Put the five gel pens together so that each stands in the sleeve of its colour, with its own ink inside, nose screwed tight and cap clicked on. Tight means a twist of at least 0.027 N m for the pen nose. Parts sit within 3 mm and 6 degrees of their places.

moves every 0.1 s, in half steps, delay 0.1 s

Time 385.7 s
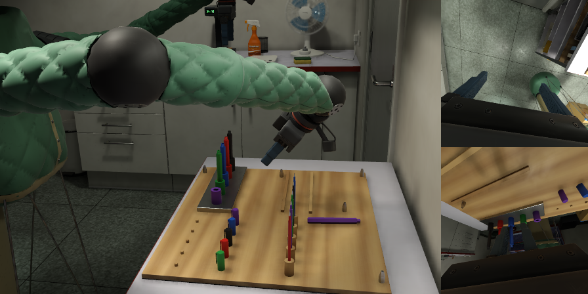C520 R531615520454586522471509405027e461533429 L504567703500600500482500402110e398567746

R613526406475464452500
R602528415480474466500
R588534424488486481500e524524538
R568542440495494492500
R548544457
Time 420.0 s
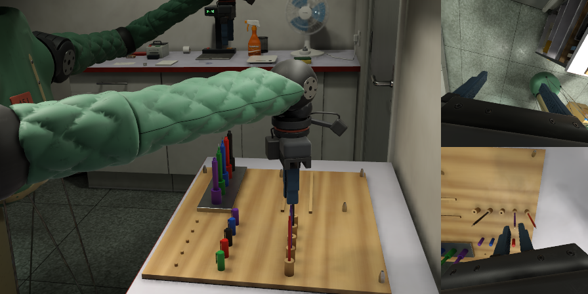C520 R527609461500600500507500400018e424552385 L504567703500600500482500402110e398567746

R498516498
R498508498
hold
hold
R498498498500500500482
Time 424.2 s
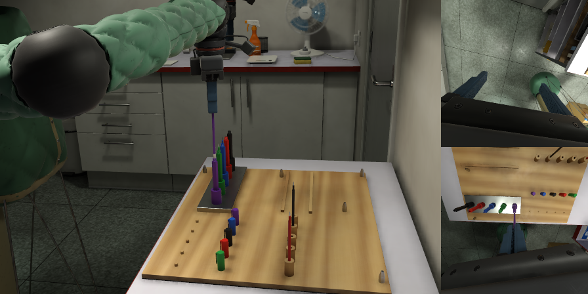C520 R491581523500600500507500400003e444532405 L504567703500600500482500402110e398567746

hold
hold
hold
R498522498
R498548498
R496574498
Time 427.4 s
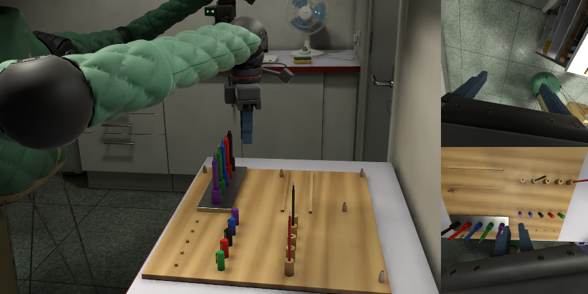C520 R514593500499600501507501400018e438541398 L504567703500600500482500402110e398567746

R578516419
R562530437
R543538455
R521542474
R509540487
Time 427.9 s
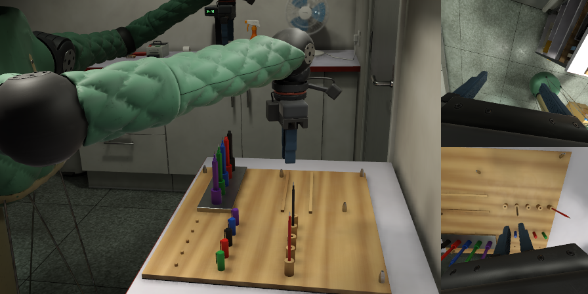C520 R531600483499600500507501400018e438547396 L504567703500600500482500402110e398567746

R500530498
R498518500500500498500
R498508498
R498504498
hold
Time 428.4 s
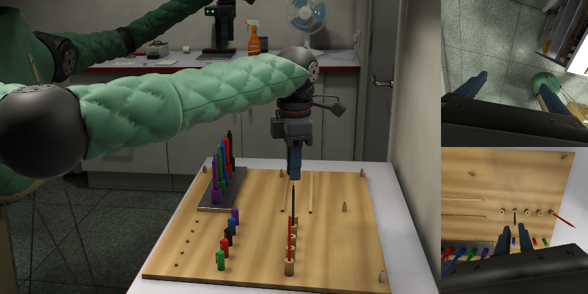C520 R531606483500600500507500400018e438549396 L504567703500600500482500402110e398567746

hold
hold
R498510498e511502511
R498522498
R498526498
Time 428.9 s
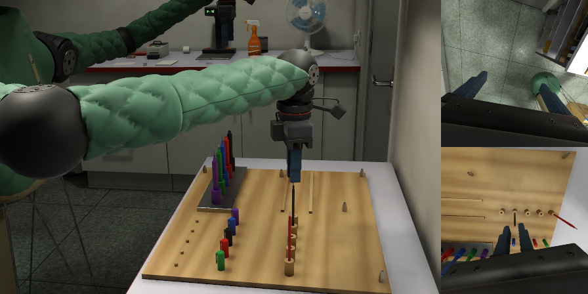C520 R531609483500600500507500400018e438549396 L504567703500600500482500402110e398567746

R498520498
R496514498
R496508498
R498502498
hold
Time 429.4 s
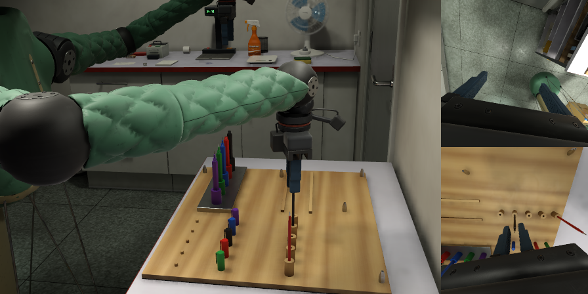C520 R531613483500600500507500400018e438551396 L504567703500600500482500402110e398567746

R498498498500500500482
hold
hold
R498496498
hold
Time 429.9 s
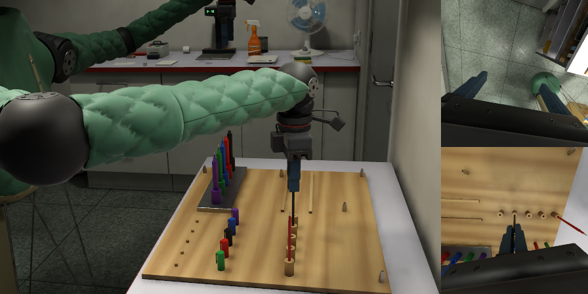C520 R531613483500600500507500400004e438551396 L504567703500600500482500402110e398567746

hold
R498464498
R496428504
R487400528
R476400557
R465408588e539452548
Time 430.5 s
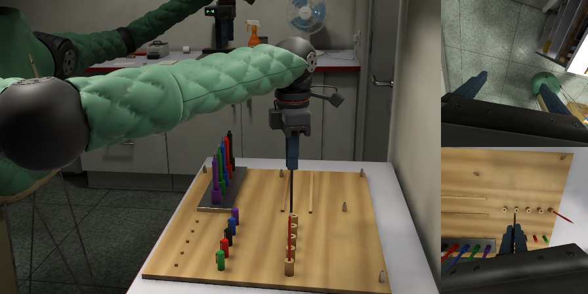C520 R529593490500600500507500400004e439544398 L503567703500600500482500402110e398567746

R459432609
R455444621
R453450626
R453454624
R451458624
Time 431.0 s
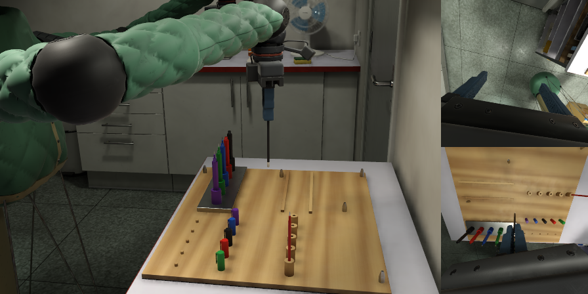C520 R519581519500600500507500400004e450534412 L504567703500600500482500402110e398567746

R451458626e554468587
R453460628e552466593
R453464626
R451468626
R454472618
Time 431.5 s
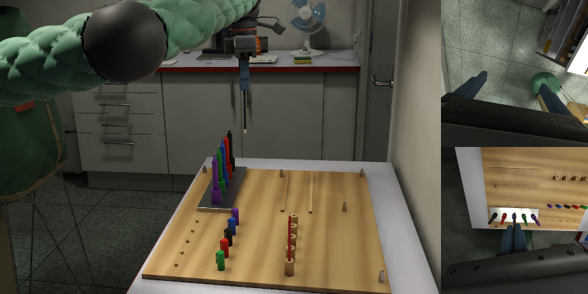C520 R508572552500600500507500400004e462525434 L504567703500600500482500402110e398567746

R459482605
R465496588
R473512567
R484526538
R492532517
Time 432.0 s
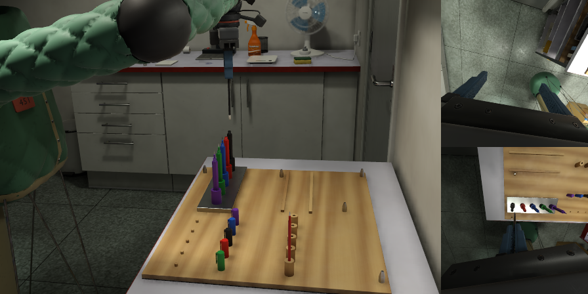C520 R501573573500600500507500400004e469524450 L504567703500600500482500402110e398566746

R496528502
R496520498
R496510498
R498504498
hold
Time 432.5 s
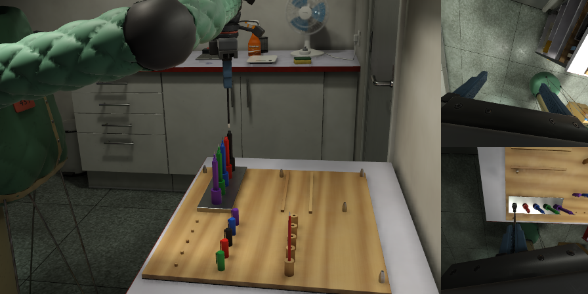C520 R501578574500600500507500400004e470527451 L504567703500600500482500402110e398566746

R498498498
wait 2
R498500498
R498504498
R498506498502500500500
R498508498
R498508498
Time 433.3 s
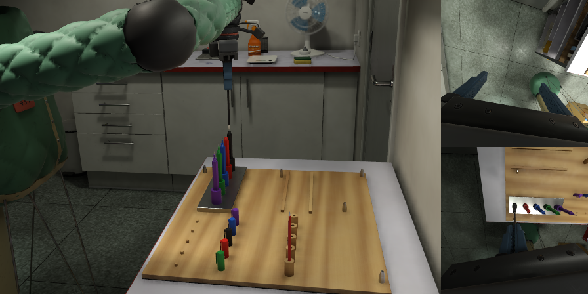C520 R501580574500600501507501400004e470528450 L504567703500600500482500402110e398566746

R498508498
R496506498
hold
hold
hold
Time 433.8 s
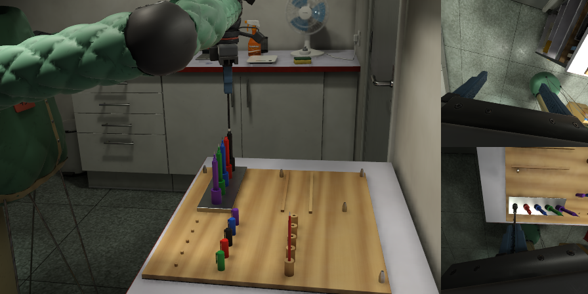C520 R501582574500600501507501400004e470529450 L504567703500600500482500402110e398566746

R498522498
R498548498
R498574498
R498582498e511542509
R498580498e511544511
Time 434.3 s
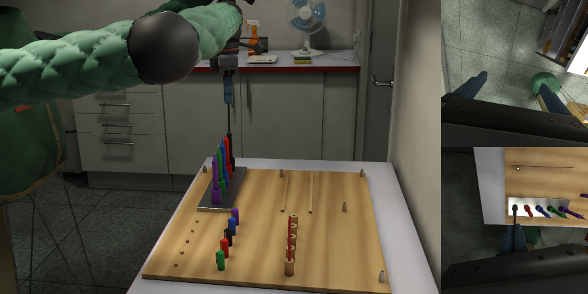C520 R501593574500600501507501400004e471536450 L504567703500600500482500402110e398566746

R498566498e509538507
R496550498e509536511
R496536498
R498518498
R498506498
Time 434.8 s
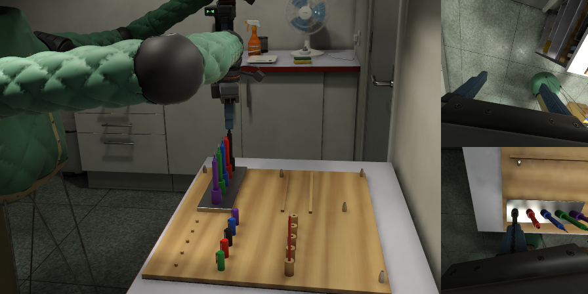C520 R501608574500600501507501400004e472542450 L504567703500600500482500402110e398566746

R498500498
hold
R498498498
hold
R498498498500500500514
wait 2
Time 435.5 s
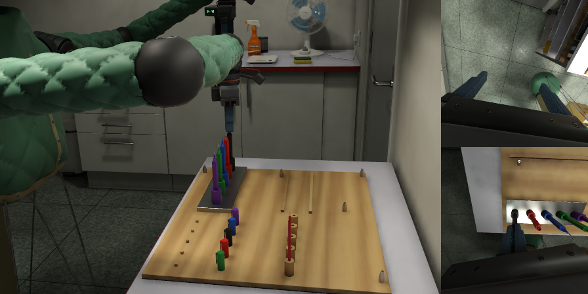C520 R501609574500600501507501400018e472542450 L504567703500600500482500402110e398566746

hold
hold
hold
R498464496
R499434488
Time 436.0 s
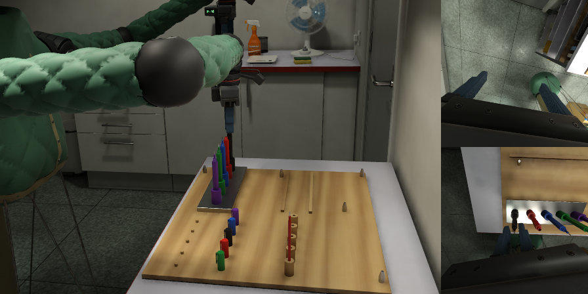C520 R501607574500600501507501400018e472541450 L504567703500600500482500402110e398566746

R507426451
R516440408
R523458377
R526474368
R524488369e452502411
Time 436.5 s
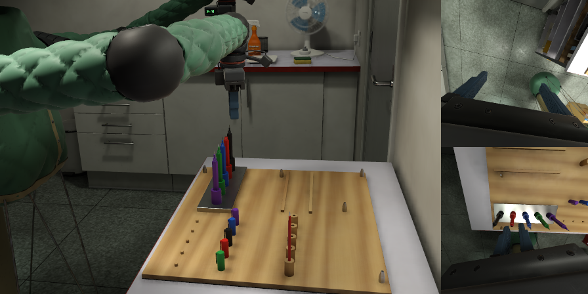C520 R505594551500600501507501400018e463536431 L504566703500600500482500402110e398566746

R526490368
R524492371
R524494371
R524496367
R524496369
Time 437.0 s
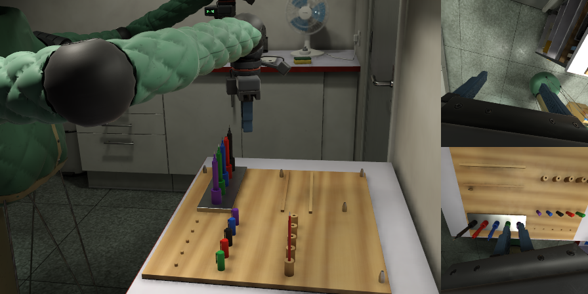C520 R512593518500600501507501400018e447538408 L504567703500600500482500402110e398567746

R526498366498502498500e445510437
R524500369e448508445
R526500366e446512445
R524502369e449514451
R526504368
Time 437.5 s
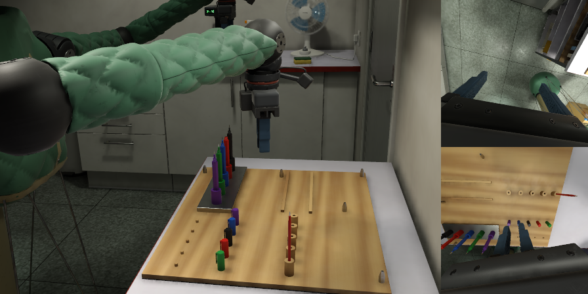C520 R518593484500600501506501400018e431541391 L504567703500600500482500402110e398567746

R524506371
R523510377
R520516389
R515524412
R511530432e487514489
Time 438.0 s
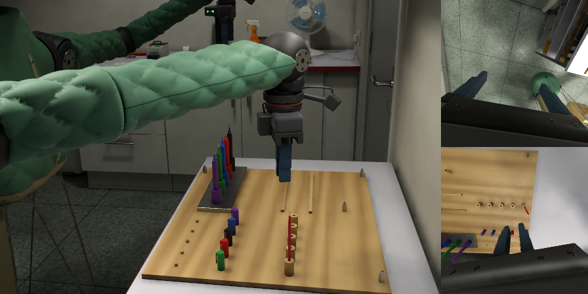C520 R524598453500600500506500400018e419546382 L504567703500600500482500402110e398567746

R506534459
R502532482
R499528494
R498518496
R498510498
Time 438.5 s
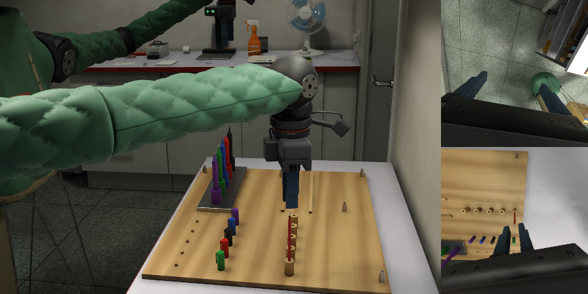C520 R525605449500600500506500400018e418548381 L504567703500600500482500402110e398567746

hold
hold
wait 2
R496512498
R496524498
R498528498
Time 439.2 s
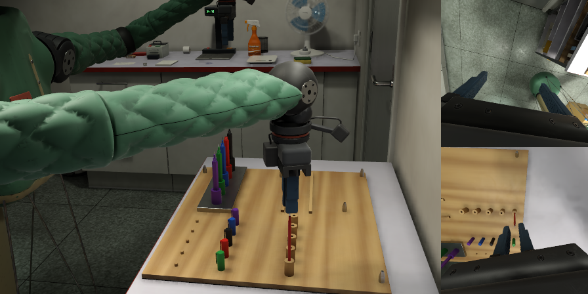C520 R525609449500600500506500400018e418550381 L504567703500600500482500402110e398567746

R498520498
R498514498
R498508498
hold
hold
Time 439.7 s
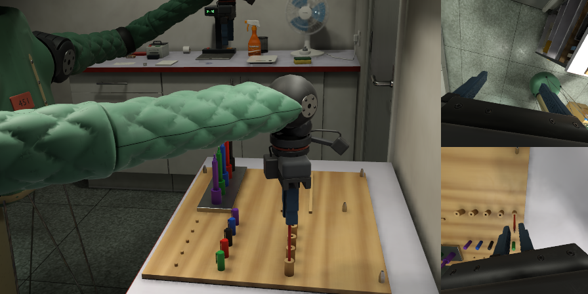C520 R525612449500600500506500400018e418551381 L504567703500600500482500402110e398567746

R498498498500500500482
hold
hold
hold
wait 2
R496468500
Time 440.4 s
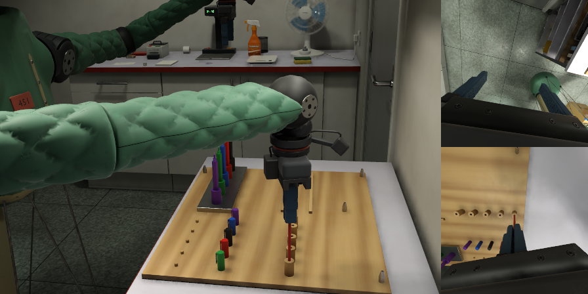C520 R525612449500600500506500400003e418551381 L504567703500600500482500402110e398567746

R496434504
R490404523e513460513
R485400550
R476414581
R473438603
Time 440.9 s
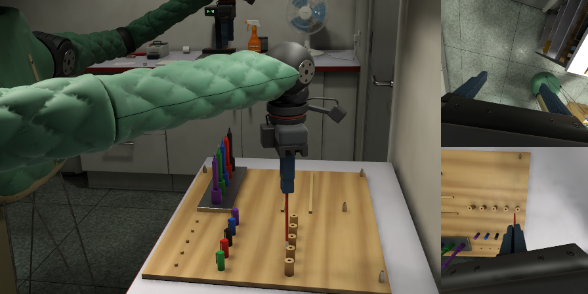C520 R523593459501600500506500400003e421543383 L503567703500600500482500402110e398567746

R468454614
R468458618e555476546
R465460622e558470552
R464462618e558470556
R465464620e558474558
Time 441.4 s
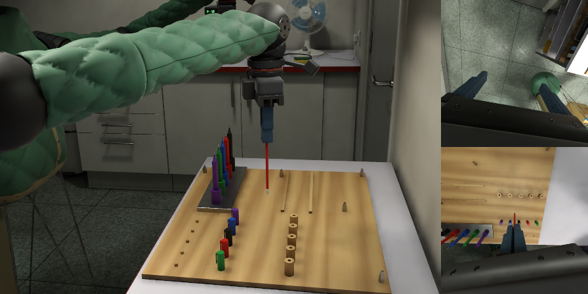C520 R515582490500600500506500400003e432535394 L504567703500600500482500402110e398567746

R467466620e563480566
R469468620e562474570
R467468622
R465470622
R465470622
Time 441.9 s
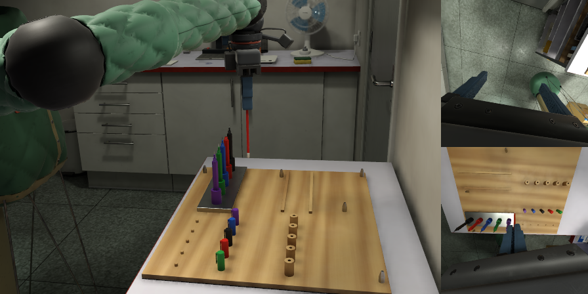C520 R508575518500600500506500400003e447527411 L504567703500600500482500402110e398567746

R467472620
R467474620
R468482612e552482593
R471490602e546486588
R475504583502498500500e538494574
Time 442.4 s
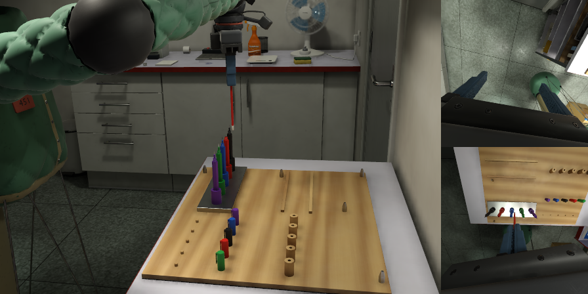C520 R501570549500600500506500400003e459521432 L504567703500600500482500402110e398567746

R481518564
R487528534
R493532513
R496526500
R496518498
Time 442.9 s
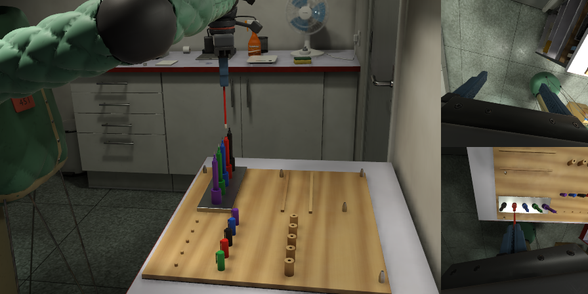C520 R498577561500600500507500400003e464523438 L504567703500600500482500402110e398566746

R498508498
R498502500
hold
R498498498
hold
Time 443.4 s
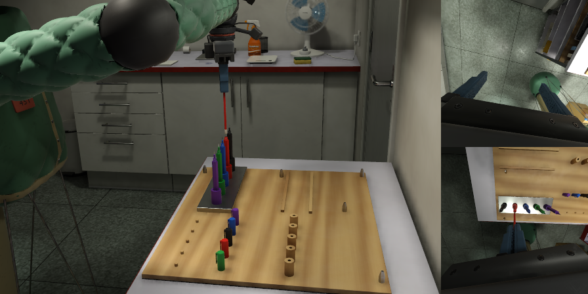C520 R498578561500600500507500400003e464524439 L504567704500600500482500402110e398566746

hold
hold
hold
R496500498
R498504498498500500500
R498506498
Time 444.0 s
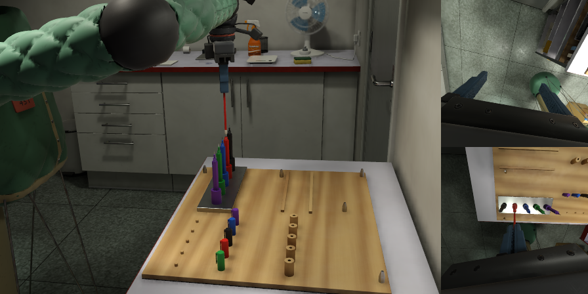C520 R498579561500600500507500400003e464524439 L504567703500600500482500402110e398566746

R498508498
R498508498
R498510498
R498506498
hold
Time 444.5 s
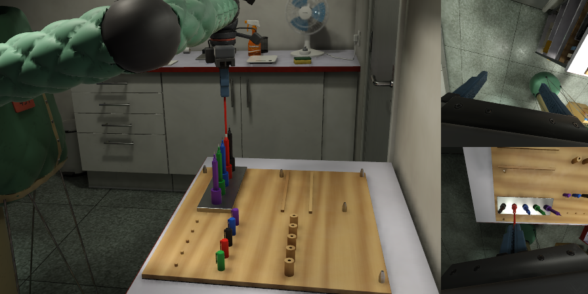C520 R498582561500600499507499400003e464526439 L504567703500600500482500402110e398566746

hold
R496522498
R496548498
R498574498
R500584498
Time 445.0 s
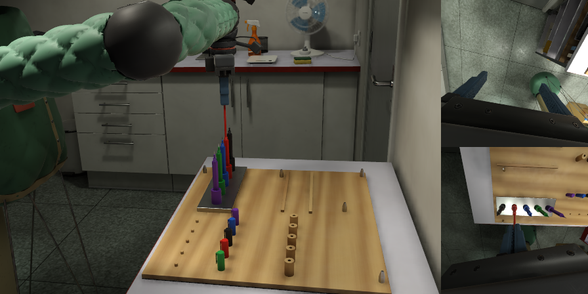C520 R498593561500600499507499400003e466530439 L504567703500600500482500402110e398566746

R498584498
R496570498502500500500
R496552498
R498532498
R498518498
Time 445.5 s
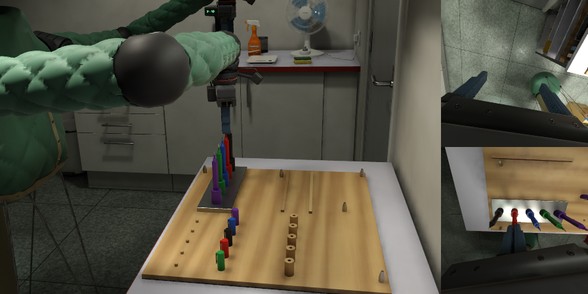C520 R498607561500600500507500400003e467540439 L504567703500600500482500402110e398567746

R498508498
hold
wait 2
R498496498500500500515
hold
hold
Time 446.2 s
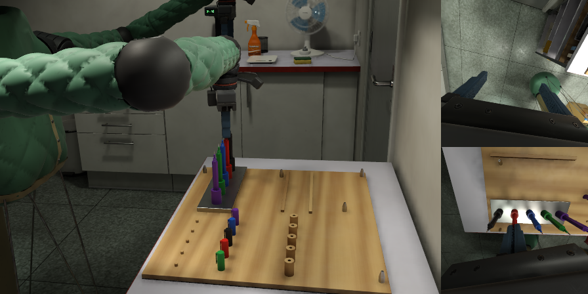C520 R498609561500600500507500400011e468541439 L504567703500600500482500402110e398566746

hold
hold
hold
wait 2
R496466498500490500500e501482508
R494438503500474500505
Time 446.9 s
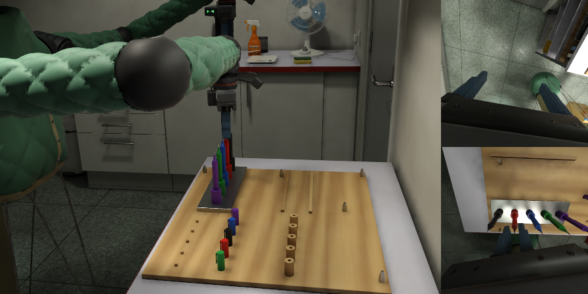C520 R498607561499600500509500400018e467539439 L504567703500600500482500402110e398567746

R478424518500436500500
R458446539500400500500
R447490552500380500500
R445542554500376500500
R451580547500376500500e527562545
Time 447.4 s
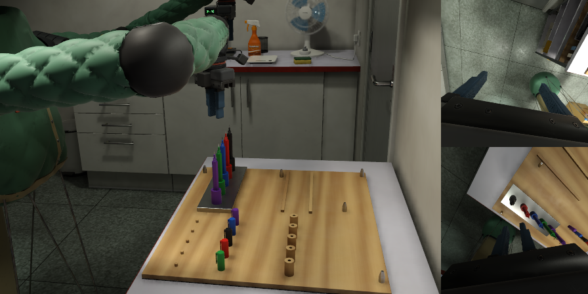C520 R489600571500600499580500440023e471539446 L503567704500600500482500402110e398566746

R460588536502380500500e522566540
R469588525502386500500e518564532
R478582516502396500500
R485574510500414500500
R490560505500430500500
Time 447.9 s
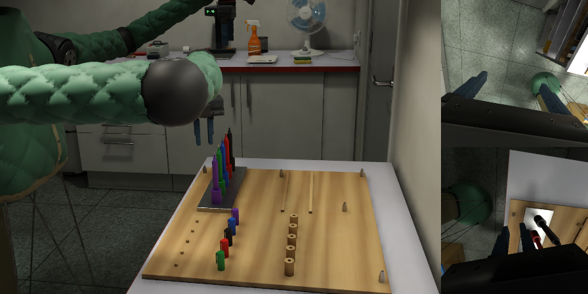C520 R482622578500600500595500530023e474553452 L504567703500600500482500402110e398566746

R494548503500448500500
R498536500502464500500
R498524498502482500500
R498516496500494500500
R498508498
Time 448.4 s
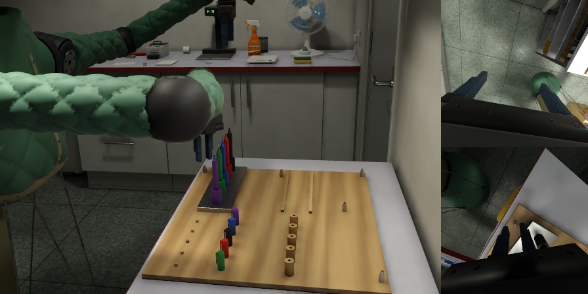C520 R482632578500600500583500556023e475559453 L504567703500600500482500402110e398566746

R498504500
hold
hold
hold
R498512496
R500526496
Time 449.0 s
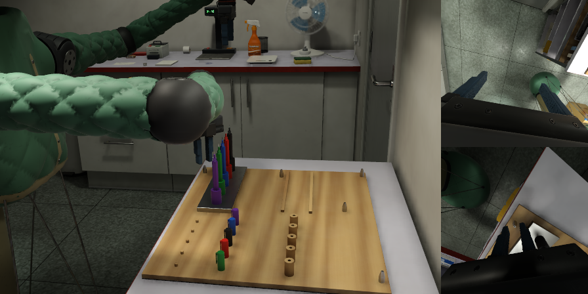C520 R482635578500600500583500556023e475560453 L504567703500600500482500402110e398566746

R500532496
R498526498
R498518498
R498510498
R498504498
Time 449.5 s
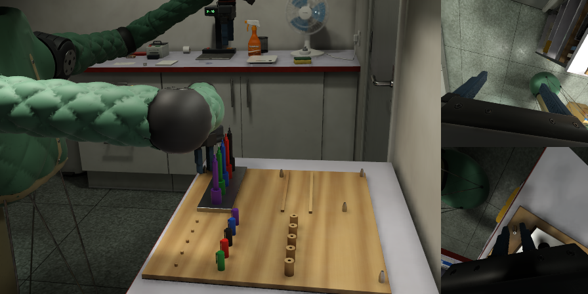C520 R482640578500600500583500556023e475564453 L504567703500600500482500402110e398566746

hold
hold
R498496498500500500477
hold
hold
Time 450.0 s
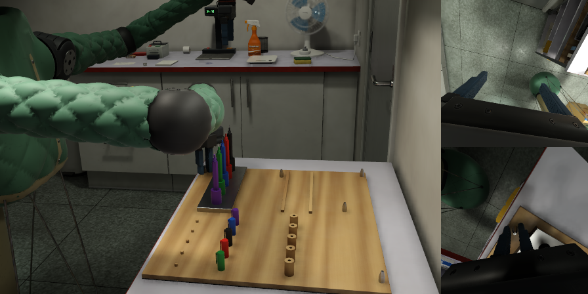C520 R482641578500600500583500556010e475564453 L504567703500600500482500402110e398566746

hold
hold
R498500500
R498502500
R498502498
